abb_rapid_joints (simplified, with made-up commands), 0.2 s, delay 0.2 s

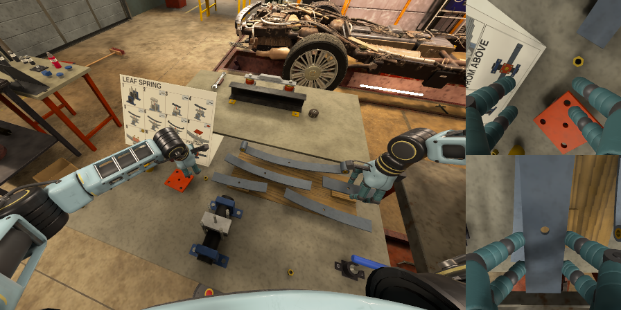R joints -12 119 -23 117 103 -47 42, 347 -437 147, 0 -1 -100, 92 -39 0, 36, tips 19 -25 130, 19 28 131, -19 27 131, -19 -26 131. L joints 56 35 -74 93 -133 71 -112, 549 112 97, 36 -10 -93, -92 -20 -34, 58, tips 19 37 131, 19 -37 131, -19 -37 131, -19 37 131. Torso joints 774. Base. Head -6 52. Camera 129 -9 663, 62 -6 -79, -10 -100 0
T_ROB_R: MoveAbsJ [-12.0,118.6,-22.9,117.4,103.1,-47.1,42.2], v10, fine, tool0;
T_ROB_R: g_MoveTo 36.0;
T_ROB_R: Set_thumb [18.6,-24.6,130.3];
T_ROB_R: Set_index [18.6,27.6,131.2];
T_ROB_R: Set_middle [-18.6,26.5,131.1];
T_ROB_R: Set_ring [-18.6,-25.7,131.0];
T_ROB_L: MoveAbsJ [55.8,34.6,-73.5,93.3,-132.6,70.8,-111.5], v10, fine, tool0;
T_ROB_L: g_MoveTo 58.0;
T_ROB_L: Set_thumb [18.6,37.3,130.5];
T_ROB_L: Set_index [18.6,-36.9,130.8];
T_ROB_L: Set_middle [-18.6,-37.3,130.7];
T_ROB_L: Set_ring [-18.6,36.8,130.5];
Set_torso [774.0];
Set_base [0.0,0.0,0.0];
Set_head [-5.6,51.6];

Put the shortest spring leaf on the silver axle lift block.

T_ROB_R: MoveAbsJ [-9.9,117.8,-25.1,121.2,99.0,-46.8,48.6], v80, fine, tool0;
T_ROB_R: g_MoveTo 21.0;
T_ROB_R: Set_thumb [18.6,-2.2,121.9];
T_ROB_R: Set_index [18.6,-8.5,115.4];
T_ROB_R: Set_middle [-18.6,-8.9,115.3];
T_ROB_R: Set_ring [-18.6,9.3,115.1];
T_ROB_L: MoveAbsJ [55.7,34.6,-73.6,93.3,-132.8,70.7,-111.5], v10, fine, tool0;
T_ROB_L: g_MoveTo 58.5;
T_ROB_L: Set_thumb [18.6,37.8,130.5];
T_ROB_L: Set_index [18.6,-37.8,130.8];
T_ROB_L: Set_middle [-18.6,-37.6,130.8];
T_ROB_L: Set_ring [-18.6,37.1,130.6];
Set_torso [775.6];
Set_base [0.1,0.0,0.0];
Set_head [-5.8,51.6];
